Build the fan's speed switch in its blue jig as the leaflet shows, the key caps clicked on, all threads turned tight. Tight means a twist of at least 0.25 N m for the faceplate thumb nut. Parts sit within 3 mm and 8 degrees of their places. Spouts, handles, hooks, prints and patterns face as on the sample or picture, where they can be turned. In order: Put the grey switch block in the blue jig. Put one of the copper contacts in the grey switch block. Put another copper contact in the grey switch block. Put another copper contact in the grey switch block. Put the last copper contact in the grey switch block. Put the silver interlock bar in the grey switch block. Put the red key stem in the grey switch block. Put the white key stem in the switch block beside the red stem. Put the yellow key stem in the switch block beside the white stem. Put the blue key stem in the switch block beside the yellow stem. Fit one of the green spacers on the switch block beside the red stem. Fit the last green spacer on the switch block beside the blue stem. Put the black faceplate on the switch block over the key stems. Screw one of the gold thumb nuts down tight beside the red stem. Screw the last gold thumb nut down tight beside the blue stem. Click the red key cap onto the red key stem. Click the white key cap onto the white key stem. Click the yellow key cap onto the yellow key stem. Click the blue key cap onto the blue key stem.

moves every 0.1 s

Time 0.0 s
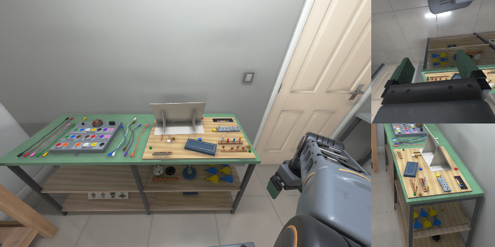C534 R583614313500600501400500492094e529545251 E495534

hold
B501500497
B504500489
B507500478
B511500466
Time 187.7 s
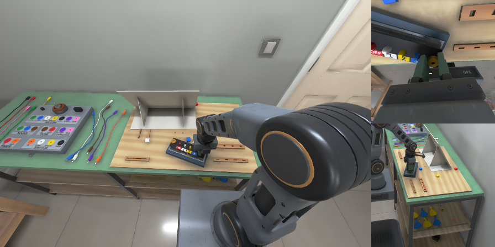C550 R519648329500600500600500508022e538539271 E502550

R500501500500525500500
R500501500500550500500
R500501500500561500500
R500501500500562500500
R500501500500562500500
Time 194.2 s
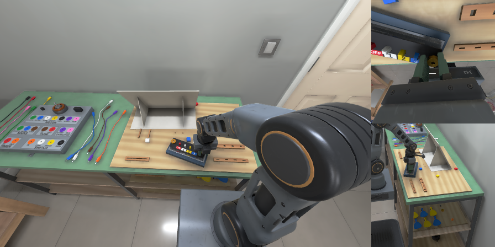C550 R519648329499600500600501505022e538539271 E502550

R501500500500546499500
R501500500500556499500
R500500500500557499500
R500500500499557499500
R500500500499557500500
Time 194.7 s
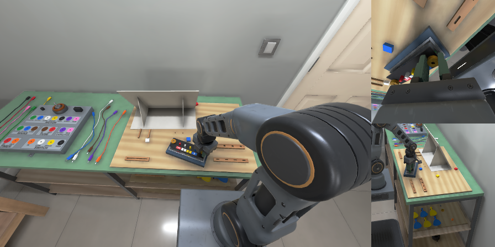C550 R519648329499600501557501418022e538539271 E502550

R501500500499557499500
R501500500500557499500
R501500500500557499500
R500500500499557500500
R500500500499557500500
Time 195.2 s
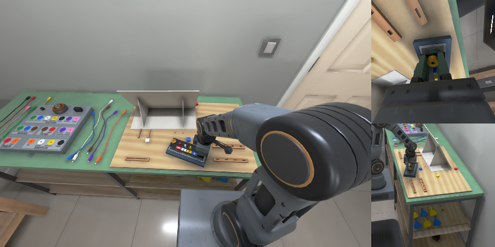C550 R519648329499600501458500409022e538539271 E502550

R500500499499557500500
R500500499500557500500
R500500499499557500500
R500500499499557500500
R500500500499557500500
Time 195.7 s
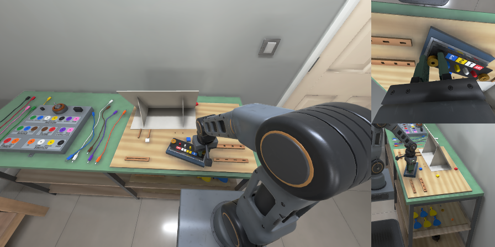C550 R519648329500600501401500489022e538539271 E502550

R500500499500557500500
R500500499500557500500
R500500500500557500500
R500500500499557500500
R500500500500557500500
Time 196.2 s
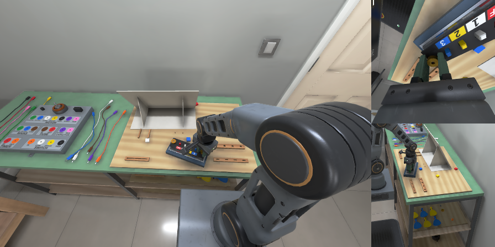C550 R520648329500600500440500580022e538539272 E502550

R500500500500557500500
R500500500500557500500
R500500500500557500500
R500500500500557500500
R500500500500557500500
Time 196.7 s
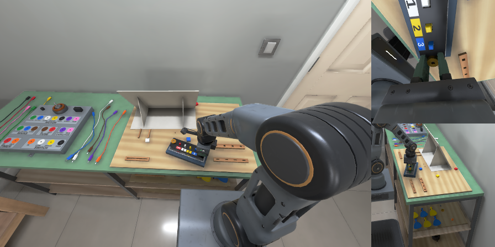C550 R520648329499600501538500592022e538539271 E502550

R500500500500557500500
R500500500500554500510
R500500500500534500506
R500500500500513500500
hold
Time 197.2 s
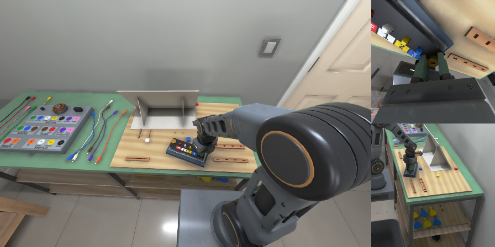C550 R520648329499600501585500553022e538539271 E502550

hold
hold
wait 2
R500494501500476500500
R499489501500452500500
R500491500500441500500
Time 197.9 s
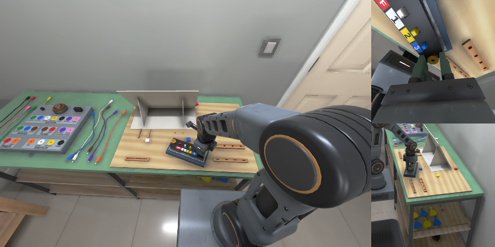C550 R519645329499600501554500584028e538539270 E502550

R500498500500441500500
R500506500500440500500
R500510500500444500472
R500507500500464500500
R500503500
